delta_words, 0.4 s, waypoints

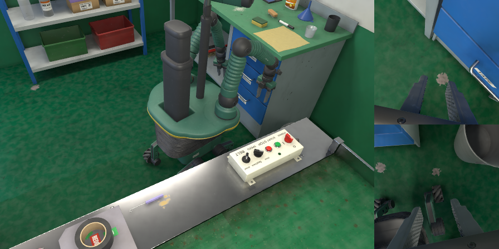R 503 1162 1374, 0 100 1, 62 0 -78, 49. L 311 1325 1835, 17 97 16, 87 -7 -49, 33. Base. Camera 1567, 2 72 70, 100 -3 0

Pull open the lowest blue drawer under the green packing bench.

R right 56 up 104 near 90 tipnear 1 L right 6 down 58 near 49 tipaway 2 ccw 20 tipright 16 B500500500
